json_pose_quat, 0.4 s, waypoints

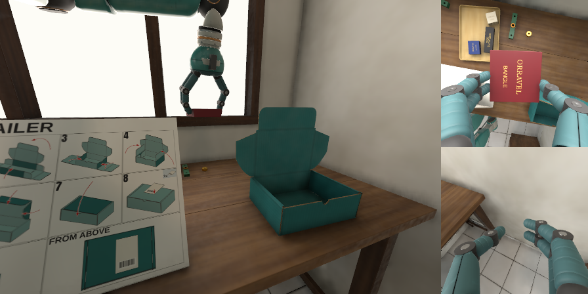R 589 -286 177, 78 0 -63, 1 -100 1, 30, tips 0 -24 145, 12 23 147, -12 23 147. L 448 416 289, 9 28 -96, 95 -32 0, 78, tips 0 49 146, 12 -47 147, -12 -46 147. Base. Head 46 14. Camera 173 67 282, 68 69 -24, 72 -70 0
{"right": {"position": [0.589, -0.286, 0.177], "rotation": [0.003, 0.902, 0.008, 0.431], "gripper": 0.030, "thumb": [0.000, -0.024, 0.145], "index": [0.012, 0.023, 0.147], "middle": [-0.012, 0.023, 0.147]}, "left": {"position": [0.448, 0.416, 0.289], "rotation": [0.087, -0.803, -0.577, -0.119], "gripper": 0.078, "thumb": [0.000, 0.049, 0.146], "index": [0.012, -0.047, 0.147], "middle": [-0.012, -0.046, 0.147]}, "base": [0.000, 0.000, 0.000], "head": [0.798, 0.245]}

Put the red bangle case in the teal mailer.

{"right": {"rotation": [0.003, 0.902, 0.008, 0.432]}, "left": {"position": [0.457, 0.291, 0.277], "rotation": [0.081, -0.832, -0.535, -0.120], "gripper": 0.064, "thumb": [0.000, 0.035, 0.145], "index": [0.012, -0.036, 0.146], "middle": [-0.012, -0.034, 0.146]}, "head": [0.795, 0.245]}
